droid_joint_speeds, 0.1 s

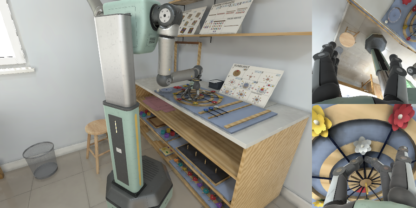R joints -1 -9 19 100 -16 -98 -88, 439 -260 834, 0 12 -99, 11 99 12, 0, tips 0 -11 145, 23 86 142, 0 7 147, -23 78 145. L joints 161 52 -139 121 -84 39 -127, 410 331 1315, 0 0 -100, 0 -100 0, 126, tips 0 76 145, 23 -74 147, 0 -74 147, -23 -74 147. Torso joints 888. Base. Camera -786 -691 1308, 78 50 -38, 54 -84 -2

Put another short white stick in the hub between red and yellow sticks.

[0.02, 0.01, 0.00, -0.03, 0.00, 0.00, 0.00, 1.00, 0.000, 0.000, 0.000, 0.000, 0.000, 0.000, 0.000, 0.000, 0.000, 0.000, 0.000, 0.000, 0.00, 0.00, 0.00, 0.00, 0.00, 0.00, 0.00, 0.00, 0.000, 0.000, 0.000, 0.000, 0.000, 0.000, 0.000, 0.000, 0.000, 0.000, 0.000, 0.000, 0.000, 0.000, 0.000, 0.00]
